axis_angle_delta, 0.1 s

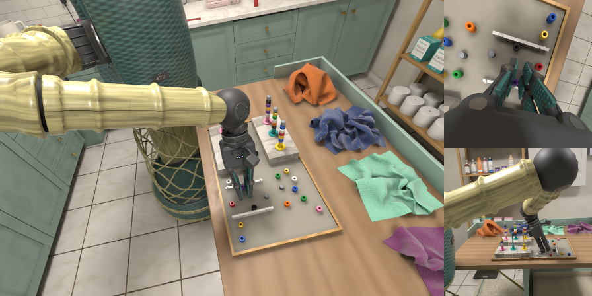R 650 70 857, 33 -9 -94, -26 -96 0, 13. Camera 933 -65 1383, -63 21 -75, 43 90 -11

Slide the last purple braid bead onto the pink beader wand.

position: 0.0 0.0 1.1; gripper: 0.0
